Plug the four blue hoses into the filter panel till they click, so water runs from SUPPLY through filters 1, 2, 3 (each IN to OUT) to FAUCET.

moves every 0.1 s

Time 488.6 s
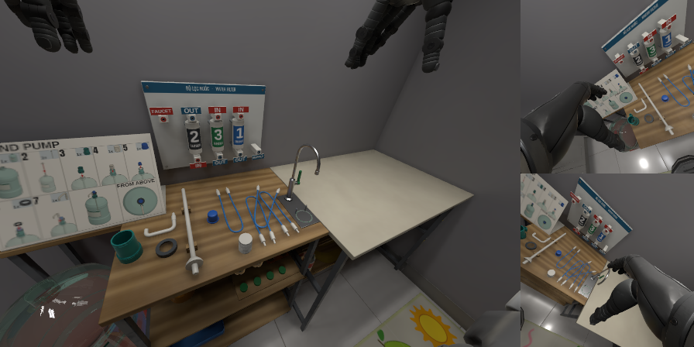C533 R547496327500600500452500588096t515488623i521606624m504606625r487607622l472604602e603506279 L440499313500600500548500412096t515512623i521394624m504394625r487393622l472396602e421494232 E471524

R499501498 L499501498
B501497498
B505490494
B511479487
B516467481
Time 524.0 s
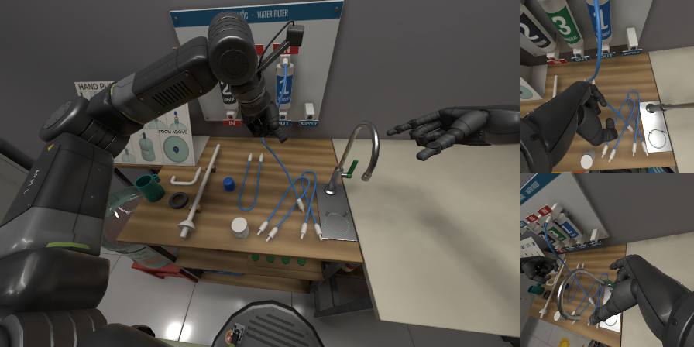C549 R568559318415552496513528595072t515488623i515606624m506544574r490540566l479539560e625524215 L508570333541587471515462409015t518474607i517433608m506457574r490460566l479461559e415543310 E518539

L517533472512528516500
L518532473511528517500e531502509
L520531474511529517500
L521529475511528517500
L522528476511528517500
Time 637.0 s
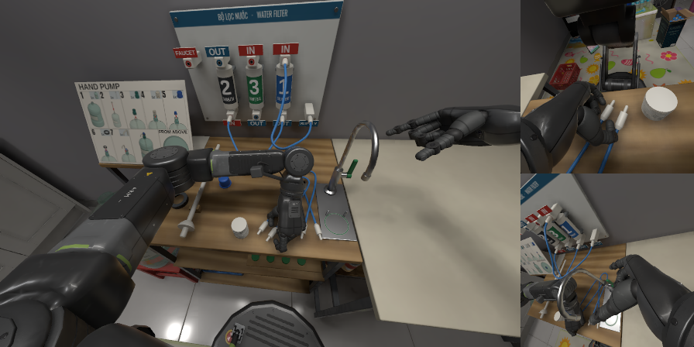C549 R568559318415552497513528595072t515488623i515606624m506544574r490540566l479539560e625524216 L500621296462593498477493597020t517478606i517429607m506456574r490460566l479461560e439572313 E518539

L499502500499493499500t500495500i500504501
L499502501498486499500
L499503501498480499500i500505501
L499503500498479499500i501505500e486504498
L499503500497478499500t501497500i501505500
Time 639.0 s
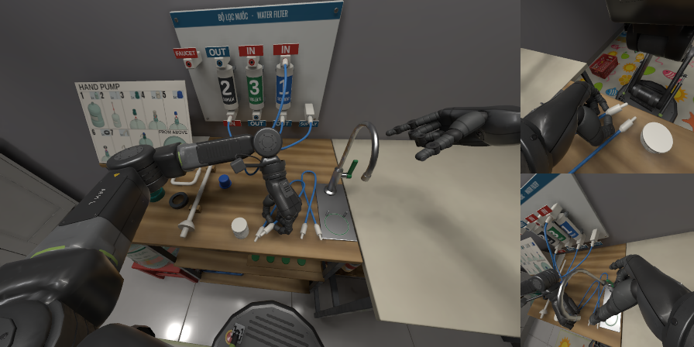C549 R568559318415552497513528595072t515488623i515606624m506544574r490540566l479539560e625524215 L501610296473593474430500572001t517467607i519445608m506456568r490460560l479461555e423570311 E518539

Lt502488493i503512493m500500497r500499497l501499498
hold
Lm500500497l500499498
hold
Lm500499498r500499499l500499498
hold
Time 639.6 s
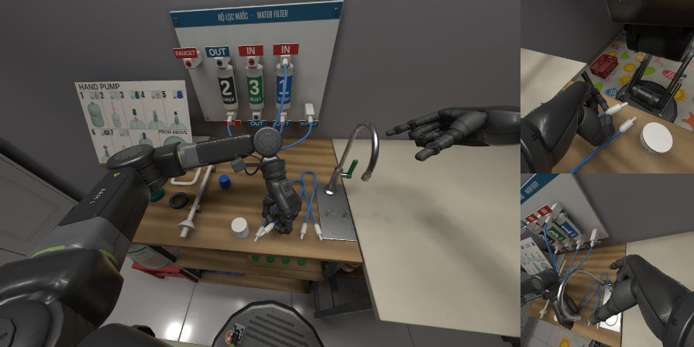C549 R568559318415552497513528595072t515488623i515606624m506544574r490540566l479539560e625524215 L501610296473593474430500572001t517466607i519445608m506455563r490459557l478459551e423570311 E518539

hold
L501506498500496500500r499499499
L503511498499491500500
L506517497499488500500
L507520497499488500500
L506518497500491500500
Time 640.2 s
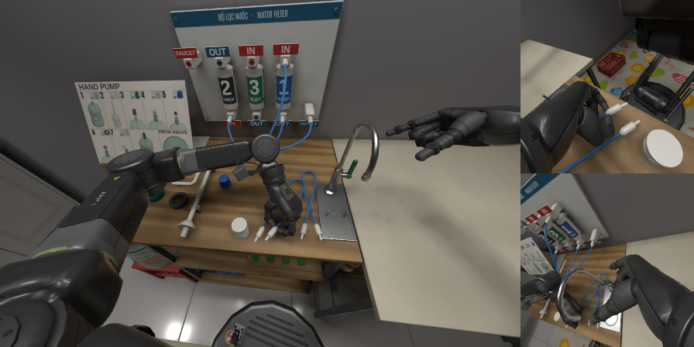C549 R568559318415552497513528595072t515488623i515606624m506544574r490540566l479539560e625524215 L503614296476592470423501564001t517466607i519445608m506455563r490458556l478458551e421573310 E518539

L505516497500494500500
L503512498
L501511498
L499508499
L499506499
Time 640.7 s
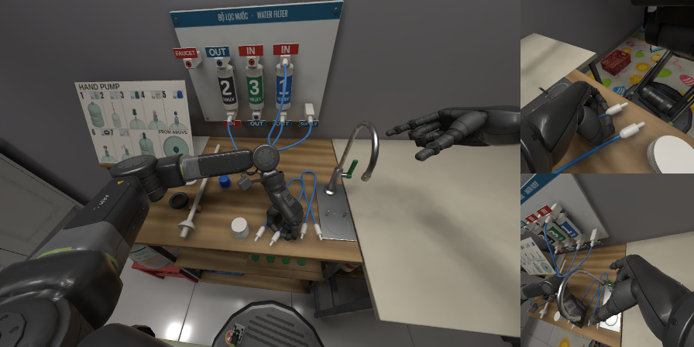C549 R568559318415552497513528595072t515488623i515606624m506544574r490540566l479539560e625524215 L505620295478592468419501558001t517466607i519445608m506455563r490458556l478458551e421576309 E518539

hold
hold
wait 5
Lt501490495i502510494m500500501r500499500l500500501
Lt501497498i501500498m500499503r500501504l501501503
Lt500506499i499489499m500501508r500502508l501502507
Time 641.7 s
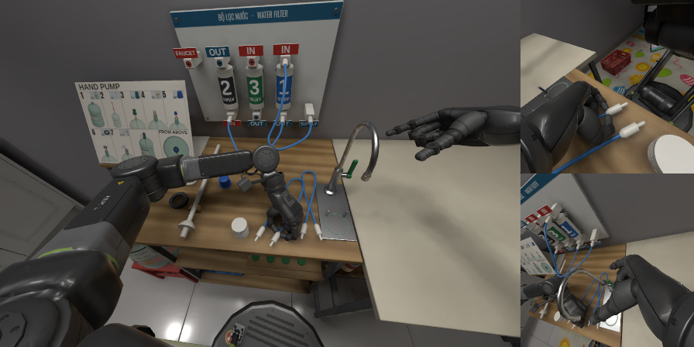C549 R568559318415552497513528595072t515488623i515606624m506544574r490540566l479539560e625524216 L505621295478592468419501558001t517466607i519445608m506455564r490458557l478459552e421576309 E518539

Lt500508500i498485500m500501509l500501504
Lt499510502i498487500m500501508r500500504
Lt500506500i499494500r500500502l500500502
Lt500503500i500499500r500500502l500500502
hold
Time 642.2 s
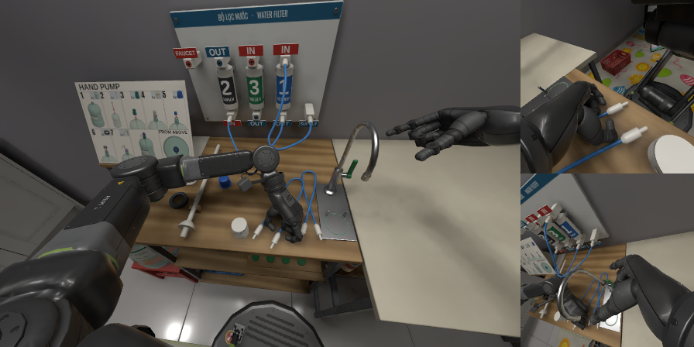C549 R568559318415552497513528595072t515488623i515606624m506544574r490540566l479539560e625524216 L505621295478592468419501558018t517476607i517430608m506456574r490460565l478460557e421576309 E518539

Ll500500501
hold
hold
L499500499
L498500498t499500500
hold
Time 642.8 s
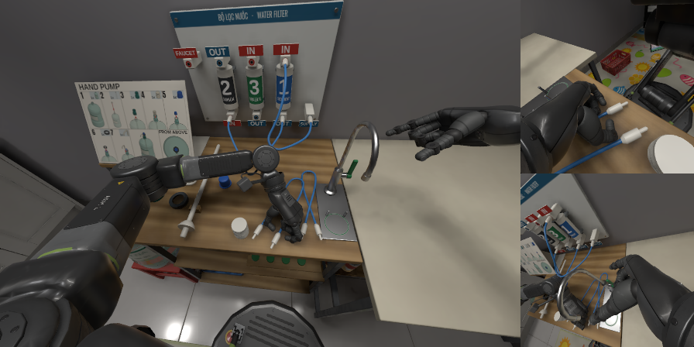C549 R568559318415552497513528595072t515488623i515606624m506544574r490540566l479539560e625524215 L505621295478592468419501558018t517476607i517430608m506456574r490460566l478460559e421576309 E518539

L497500496l501501501
L496500495
L495501494
L495501494
L496501495t501500500
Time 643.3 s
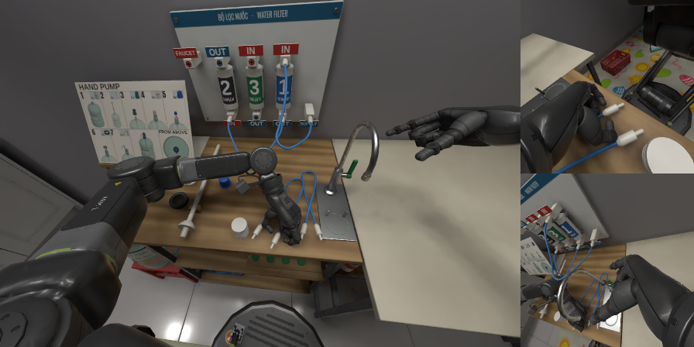C549 R568559318415552497513528595072t515488623i515606624m506544574r490540566l479539560e625524215 L504621293478592468419501558018t516476606i517430608m506456574r490460566l479461560e419576309 E518539

hold
hold
hold
hold
hold
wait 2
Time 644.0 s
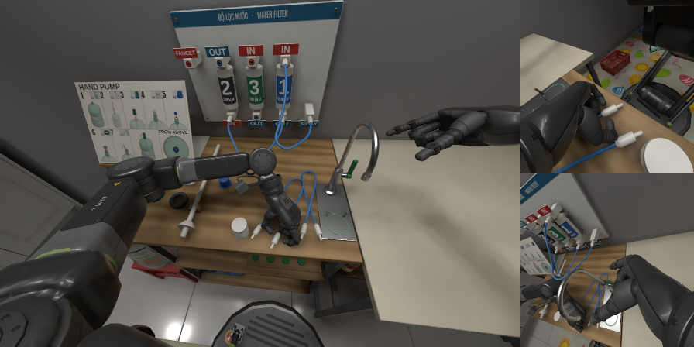C549 R568559318415552497513528595072t515488623i515606624m506544574r490540566l479539560e625524216 L503621293478592468419501558018t517476606i517430608m506456574r490460566l479461560e419576308 E518539

L498501497501496500500t500499500i500501500e502499502
L498502496501492500500t500495500i500505500e497498500
L497503497501492500500e496500499
L498503498501495500500i500505500
L498503498t500498500i501505500
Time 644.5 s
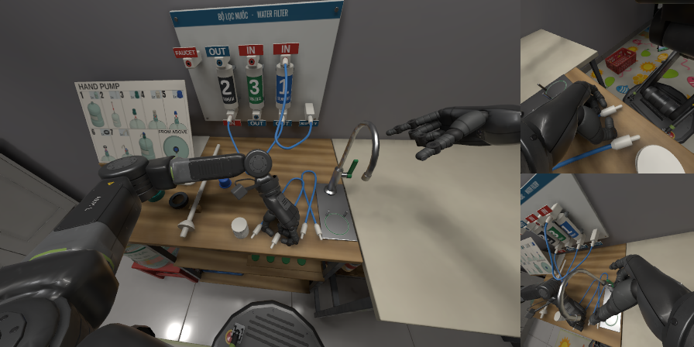C549 R568559318415552497513528595072t515488623i515606624m506544574r490540566l479539560e625524215 L503621292480593467414500551011t517472606i517435608m506456574r490460566l479461560e416575308 E518539

L499503498500499500500i500505500
Lt500498500i500505500
Lt500497500i501505500
Lt500496500i501505500
L498502499t500496500i501505500
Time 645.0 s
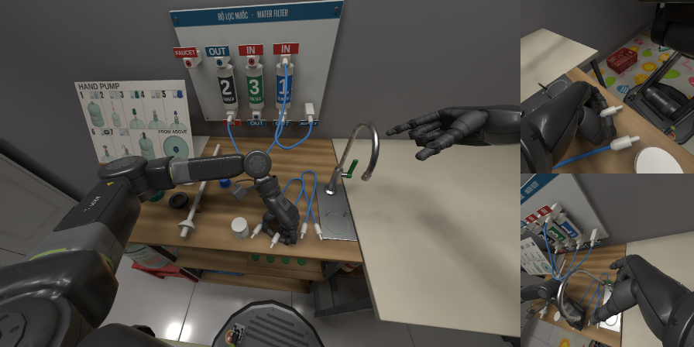C549 R568559318415552497513528595072t515488623i515606624m506544574r490540566l479539560e625524216 L503621292481593467414500550005t518469606i519442608m506456574r490460566l479461560e416575308 E518539

L498499499t500499499i500502499
L498495498t500495497i500505496m500500497r500500498l500499498
L499487498t501491495i502509494r500500497l501500497
L499481499t500494498i501506497m500500497l501500497
L499478499t500498499i501503498m500500497r500500497l501500498
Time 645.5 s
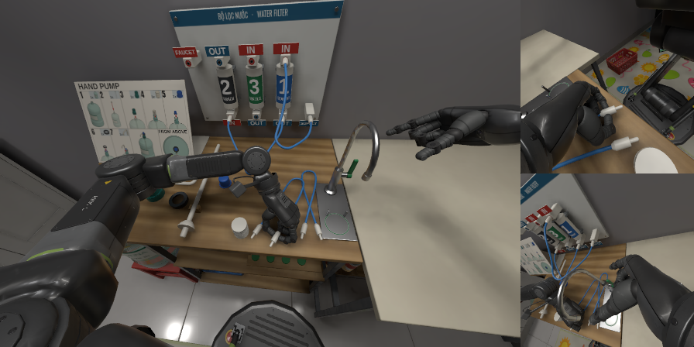C549 R568559318415552496513528595072t515488623i515606624m506544574r490540566l479539560e625524215 L503617292481593467414500550002t518467605i519442607m506456571r490460563l479461557e415573308 E518539

L499479499m500500497r500500497l501500498
L500483498m500500497l500500498
L499489499t500499499i500505498m500500497r500500497l500500498
L499495499
Lm500500497r500499497l500499498
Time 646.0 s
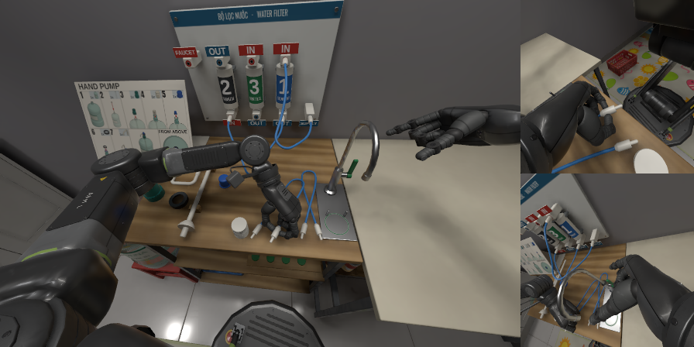C549 R568559318415552497513528595072t515488623i515606624m506544574r490540566l479539560e625524215 L503610292481593467414500551003t518467606i518441608m506456567r490460559l479461554e415570309 E518539

hold
Lm500500497l500499498
hold
Lm500499499r500499499l500499499
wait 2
L506494503501496502500t500496498i501507496r500498500
L514486507501491503500t500493496i502510494
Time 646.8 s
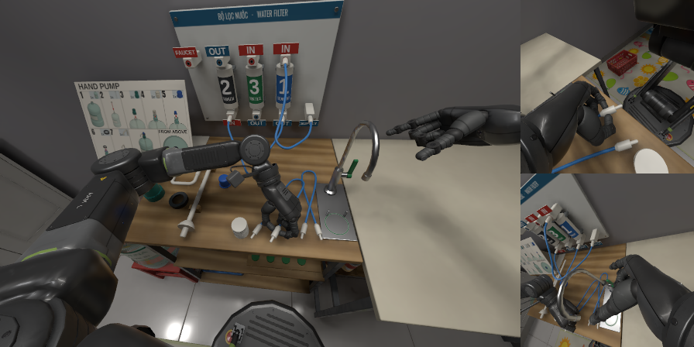C549 R568559318415552497513528595072t515488623i515606624m506544574r490540566l479539560e625524215 L503609292480592467413499550003t518467606i518442608m506455563r490458557l478459551e416570309 E518539

L522476513501484505500r499499499
L526470514500480506500t500491496i502511495e522480510
L528462514498476507500
L528456511496474507500t501491496
L524449506493473506500
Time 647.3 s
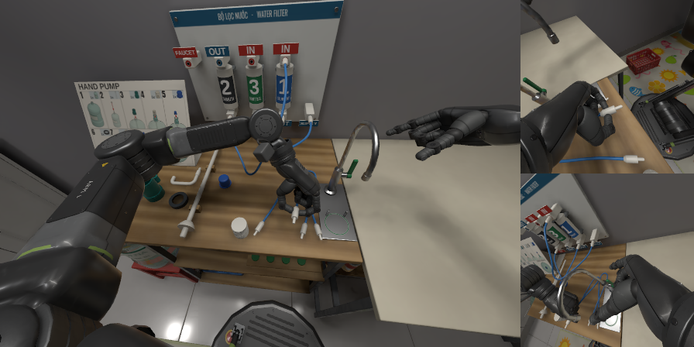C549 R568559318415552497513528595072t515488623i515606624m506544574r490540566l479539560e625524215 L515594299483590459402490519002t517466606i518442608m506455563r489457556l478458551e423560313 E518539

L519445499492473504500e511472504
L513441493491474503500e505471502
L509440488491475502500e501470500
L505440485491476501500e498472498
L502440483491477501500e496471496
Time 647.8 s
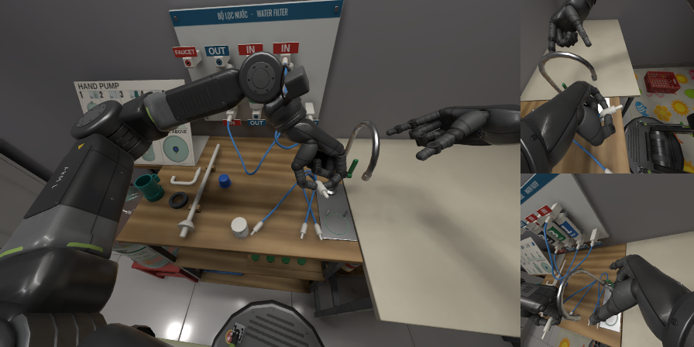C549 R568559317415552496513528595072t515488623i515606624m506544574r490540566l479539560e625524215 L523567295499582443403485481002t518466606i518442608m506455563r489457556l478458551e423544313 E518539

L499440482491478500500e495472495
L498439482491478499500e493471493
L496440483491477498500e491471491
L495438484491476498500e491471490
L492440487491476498500e491470487
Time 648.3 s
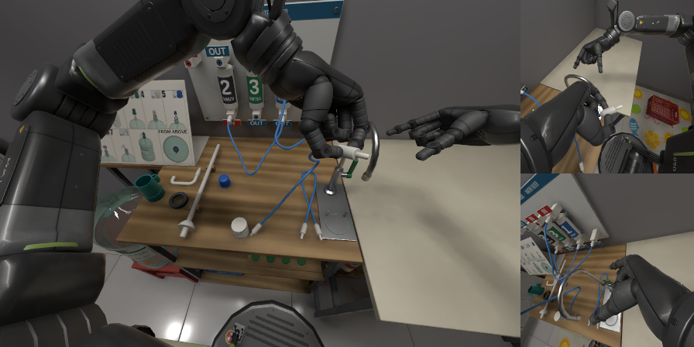C549 R568559318415552496513528595072t515488623i515606624m506544574r490540566l479539560e625524215 L523538288523573436416482449002t518466606i518442608m506455563r489457556l478458551e417528308 E518539

L490440490490475498500
L488444496490473497500
L486448503491472497500
L484459512491472497500
L483467522491471498500
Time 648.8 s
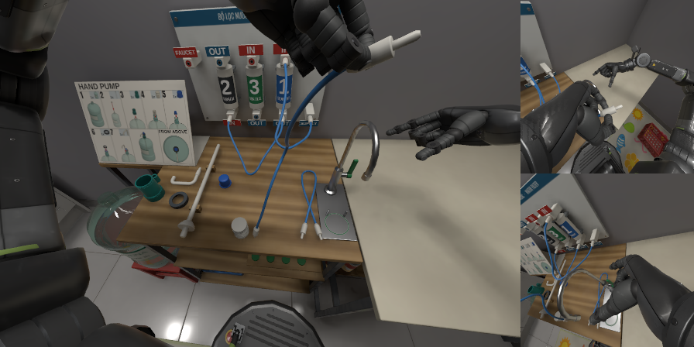C549 R568559318415552497513528595072t515488623i515606624m506544574r490540566l479539560e625524216 L519513288552563442443475422002t518466606i518442608m506455563r489457556l478458551e409515299 E518539

L482479534491471498500e488493489
L482488543492472499500e489497492
L481500550492473499500
L482508554492474500500i502511494
L483516556491475501500t502488494i503513492
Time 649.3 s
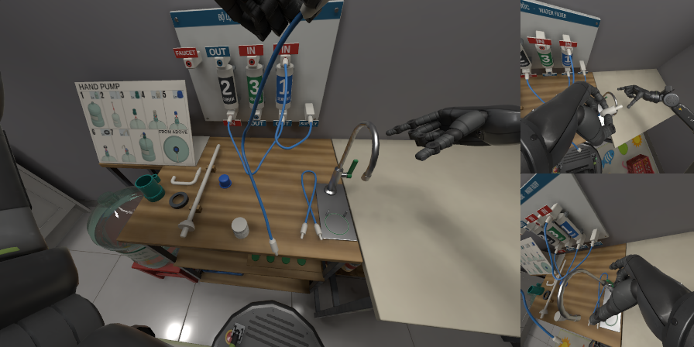C549 R568559318415552497513528595072t515488623i515606624m506544574r490540566l479539560e625524216 L512508309575554463481464409002t518466606i518442608m506455563r489457556l478458551e402513293 E518539

L484522555490477501500t502486493i504515491
L486527553489478501500t502484491i504517489e504509508
L487530551487479502500t502482489i504519487
L489533548486479502500t502484491i504517489m500500499
L490537546484479502500t502487493i503515491
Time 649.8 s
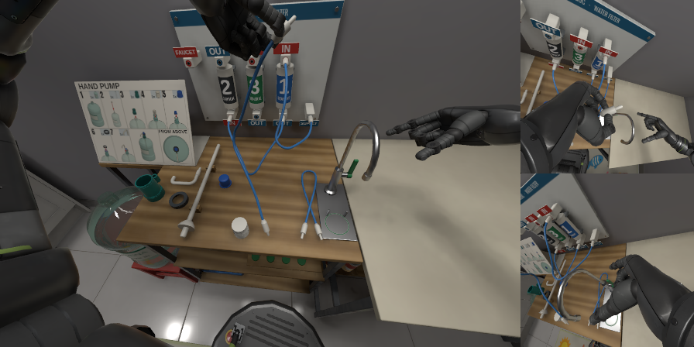C549 R568559318415552497513528595072t515488623i515606624m506544574r490540566l479539560e625524215 L506519335584551481514446417002t518466606i519443608m506455563r489457556l478458551e401516294 E518539

L492543542481479501500i503514491
L494544537479479499500t501491496i502511494r500499499l500499499
L496545528479480497500e516513516
L498545522479480496500
L499546515479480494500l501500501
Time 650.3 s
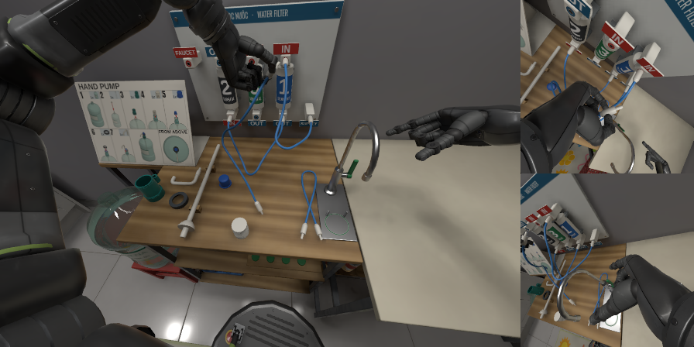C549 R568559318415552497513528595072t515488623i515606624m506544574r490540566l479539560e625524215 L504540352589545494535423447002t517466606i518443608m507455562r490456555l478458550e404522299 E518539

L499546512479480493500
L499546509480480491500
L498546508482480490500e505522510
L495547508483479489500e500523507
L491548509485478490500e498522505
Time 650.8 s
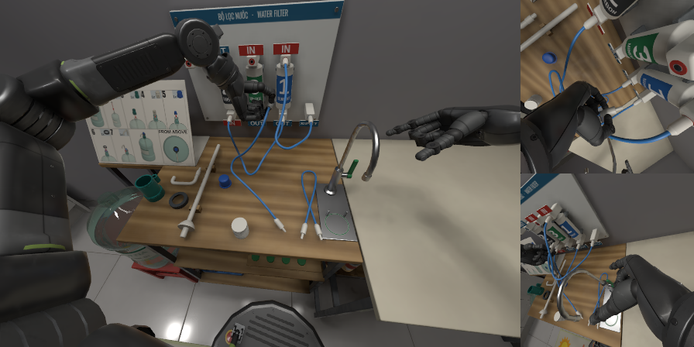C549 R568559318415552497513528595072t515488623i515606624m506544574r490540566l479539560e625524215 L504560359594532512534407485002t517466606i518443608m507455562r490456555l478458551e401531301 E518539

L484546515488482492500
L479543519492488495500
L476536523496494497500
L477528521
L481519517
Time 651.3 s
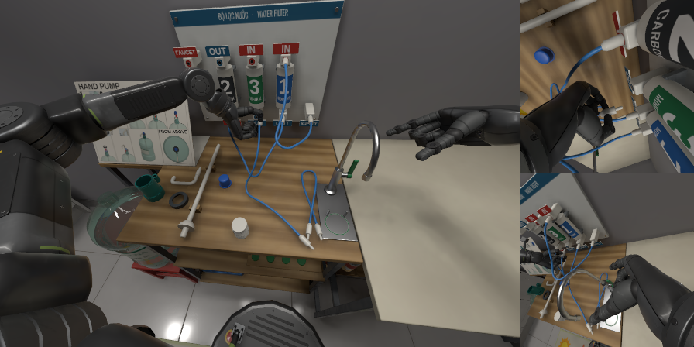C549 R568559318415552497513528595072t515488623i515606624m506544574r490540566l479539560e625524215 L495579368593526526526404503002t517466606i518443608m507455562r490456555l478458551e397540301 E518539

L486513512
L492507506
hold
Lt501489495i502512494
hold
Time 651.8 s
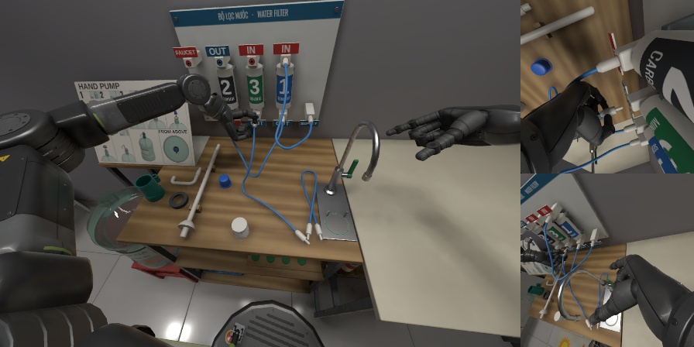C549 R568559318415552497513528595072t515488623i515606624m506544574r490540566l479539560e625524215 L491582372593526526526404502002t517466606i518443608m507455562r490456555l478458551e397542301 E518539

hold
hold
hold
hold
hold
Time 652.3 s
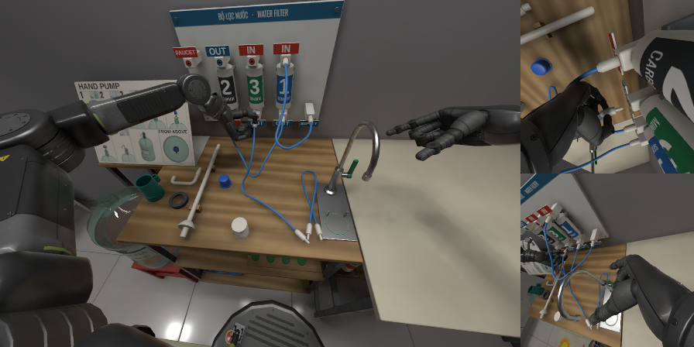C549 R568559318415552497513528595072t515488623i515606624m506544574r490540566l479539560e625524215 L491582372593526526527404502002t516466606i518443609m507455562r490456555l478458551e397542301 E518539

hold
hold
hold
hold
hold
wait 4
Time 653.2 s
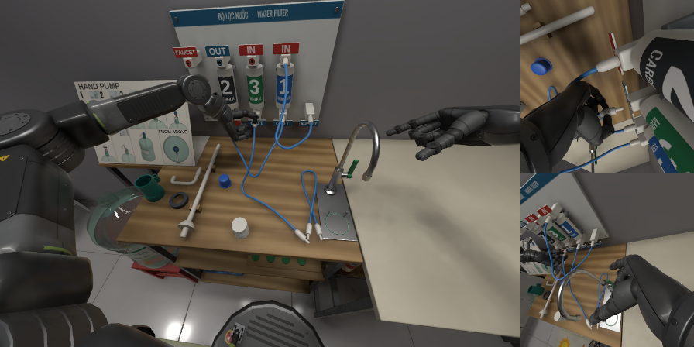C549 R568559318415552497513528595072t515488623i515606624m506544574r490540566l479539560e625524215 L491582372593526526527404502002t516466606i518443609m507455562r490456555l478458551e397542301 E518539

hold
hold
hold
hold
hold
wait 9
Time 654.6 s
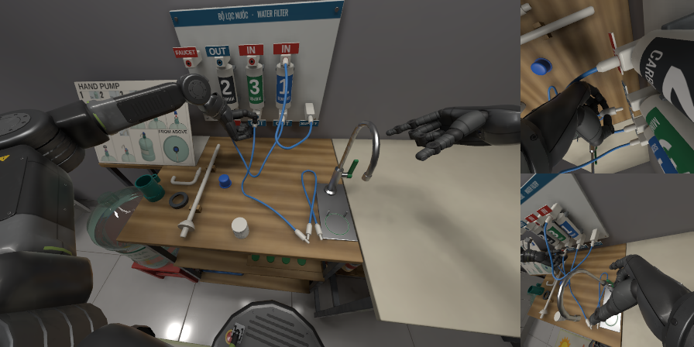C549 R568559318415552497513528595072t515488623i515606624m506544574r490540566l479539560e625524215 L491582372593526526527404502002t516466606i518443609m507455562r490456555l478458551e397542301 E518539

Lt503489495
hold
hold
hold
hold
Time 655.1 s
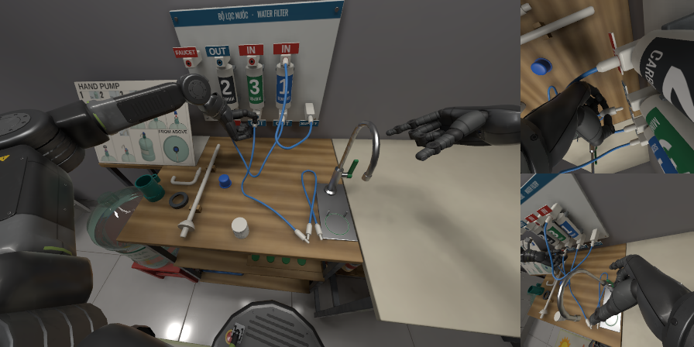C549 R568559318415552497513528595072t515488623i515606624m506544574r490540566l479539560e625524215 L491582372593526526527404502002t517466606i518443609m507455562r490456555l478458551e397542301 E518539

hold
hold
hold
hold
hold
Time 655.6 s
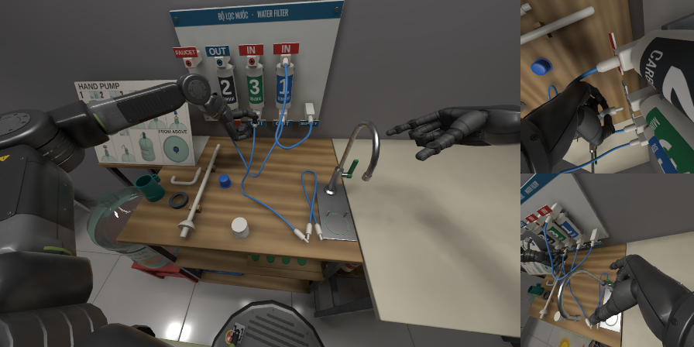C549 R568559318415552497513528595072t515488623i515606624m506544574r490540566l479539560e625524215 L491582372593526526527404502002t517466606i518443609m507455562r490456555l478458551e397542301 E518539

hold
hold
hold
hold
hold
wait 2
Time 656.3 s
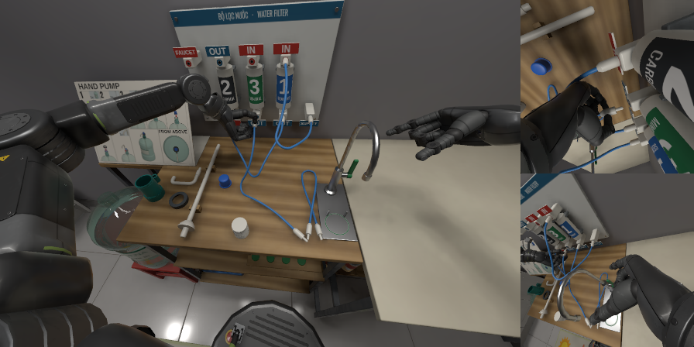C549 R568559318415552497513528595072t515488623i515606624m506544574r490540566l479539560e625524215 L491582372593526526527404502002t517466606i518443609m507455562r490456555l478458551e397542301 E518539

hold
hold
hold
hold
hold
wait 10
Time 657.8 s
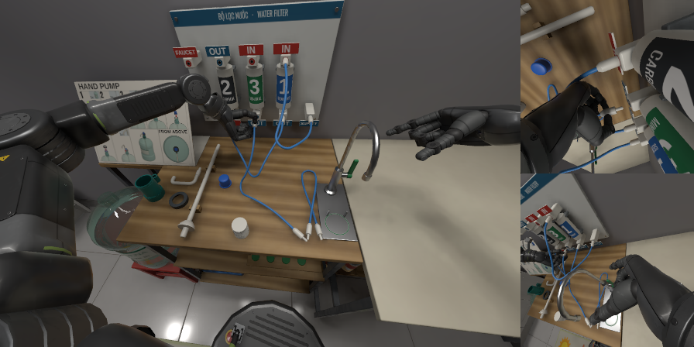C549 R568559318415552497513528595072t515488623i515606624m506544574r490540566l479539560e625524215 L491582372593526526527404502002t517466606i518443609m507455562r490456555l478458551e397542301 E518539

hold
L499500501496501501500
L500500504493501501500
L500501506491502501500
L501502505491502501500
L500501502
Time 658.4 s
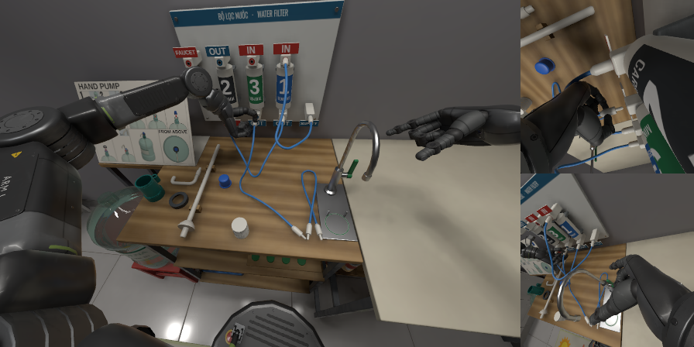C549 R568559318415552497513528595072t515488623i515606624m506544574r490540566l479539560e625524215 L491582374593530521528405511002t517466606i518443609m507455562r490456555l478458551e401543303 E518539

L500499499497501500500
hold
hold
hold
hold
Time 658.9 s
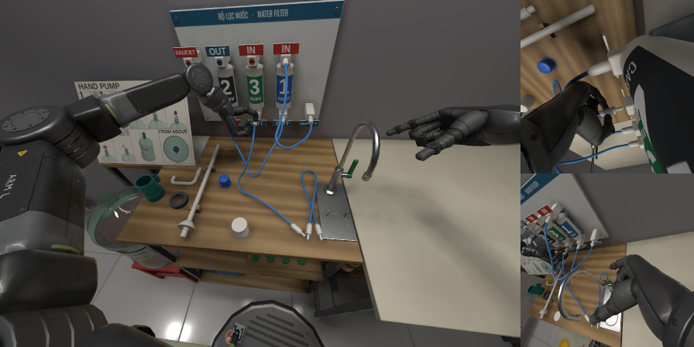C549 R568559317415552497513528595072t515488623i515606624m506544574r490540566l479539560e625524215 L491582374593530519528405514002t517466606i518443609m507455562r490456555l478458551e402543304 E518539

hold
hold
hold
hold
hold
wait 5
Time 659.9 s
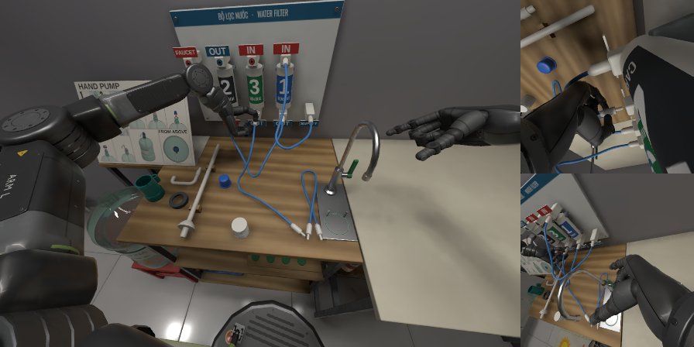C549 R568559318415552497513528595072t515488623i515606624m506544574r490540566l479539560e625524215 L491582374593530519528405514002t517466606i518443609m507455562r490456555l478458551e402543304 E518539

hold
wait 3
L499500499
L499500500
L500500502
L500501504
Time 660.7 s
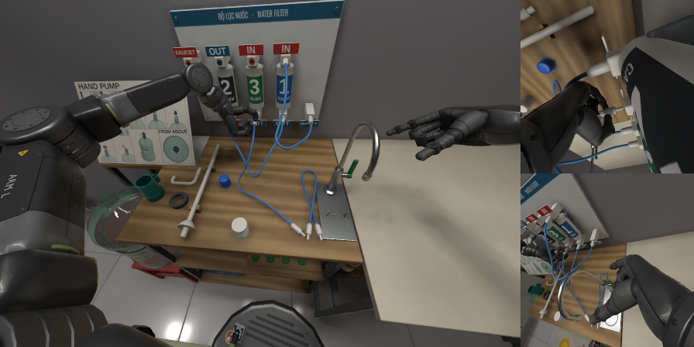C549 R568559318415552497513528595072t515488623i515606624m506544574r490540566l479539560e625524215 L491582375593530519528405514002t517466606i518443609m507455562r490456555l478458551e402543304 E518539

L500501506
L500501506
L500500505501499500500
L500500505t503487494i503515491
Lt504485492i504517489
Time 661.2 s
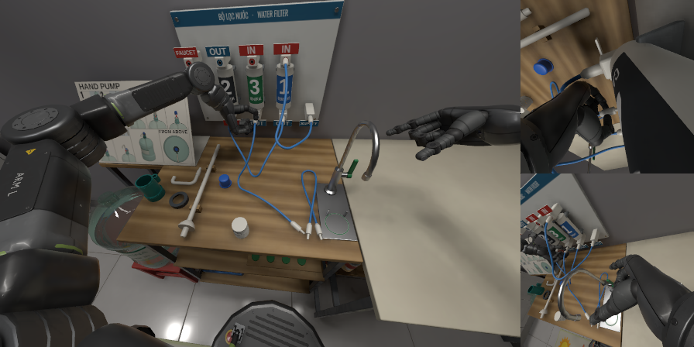C549 R568559318415552497513528595072t515488623i515606624m506544574r490540566l479539560e625524216 L492582378593530520528405513002t516466606i518442609m507455562r490456555l478458551e404543306 E518539

Lt504483490i504518487
L499500501t505481489i505520486
L499500501t505479487i505521484
Lt505478487i505522484
hold
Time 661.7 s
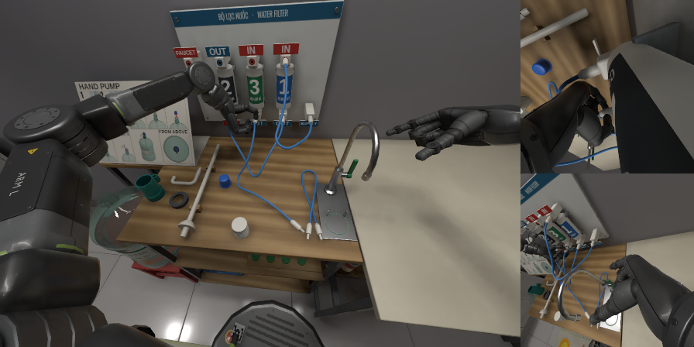C549 R568559318415552497513528595072t515488623i515606624m506544574r490540566l479539560e625524216 L492582378593530520528405513001t516466606i518443608m507455562r490456555l478458551e405543306 E518539

hold
Lt502488494i502512493
Lt501500500i500501500
Lt500501500i499500500
Lt500502500i497499499
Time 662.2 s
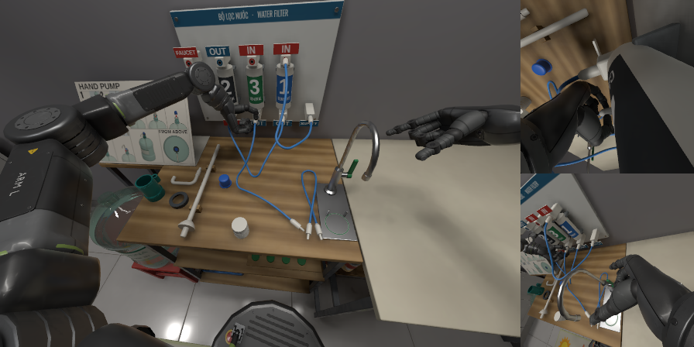C549 R568559318415552497513528595072t515488623i515606624m506544574r490540566l479539560e625524216 L492582379593530520528405513003t516466606i519441609m507455562r490456555l478458551e405543306 E518539

Lt500503500i499500499
Lt501503500i500499499
Lt501503500i500499499
Lt500501500
L499500496t500499500
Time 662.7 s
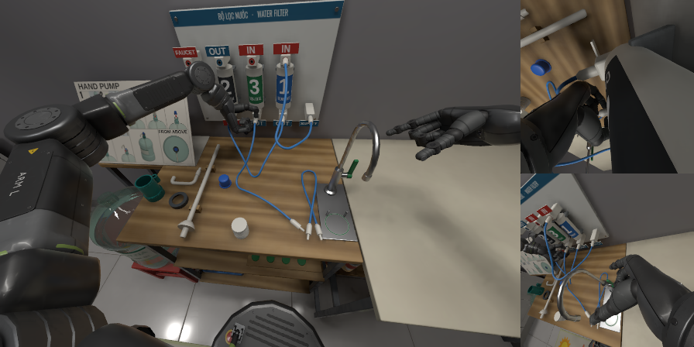C549 R568559317415552497513528595072t515488623i515606624m506544574r490540566l479539560e625524215 L492582379593530520528405513008t516470606i518438608m507455562r490456555l478458551e405543306 E518539

L499501495500501500500
L499501493e512500506
L499501489
L499500488i500499500m500500501r500501501
L499500489i500498500m500501506r500502504l500502503
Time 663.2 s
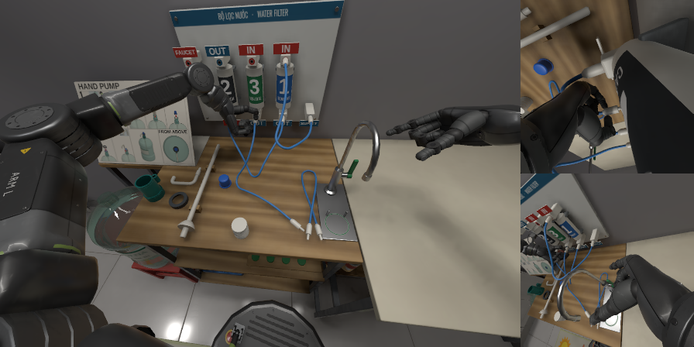C549 R568559317415552497513528595072t515488623i515606624m506544574r490540566l479539560e625524215 L491582376593530519528405513007t516469606i518438607m507455562r490457556l478458551e403542304 E518539

L499500493t501500500l500501502
Lm500500506r500501503l501502505
Lm500500506r501503504l500500503
Ll500500503
Lm500500503r500502503l500500502
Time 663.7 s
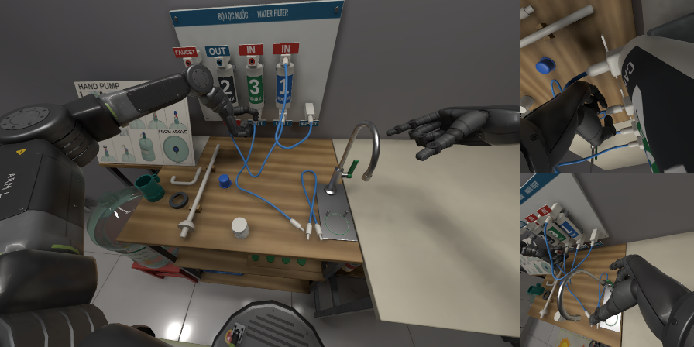C549 R568559318415552497513528595072t515488623i515606624m506544574r490540566l479539560e625524215 L491582375593530519528405513007t517469606i518437608m507456572r491461562l478459556e402542304 E518539

Lm500500502r500499504l501501503
Lt500497500i500504500l501501503
Lt500495500i500505500r500499502
Li500505500
Li500505500
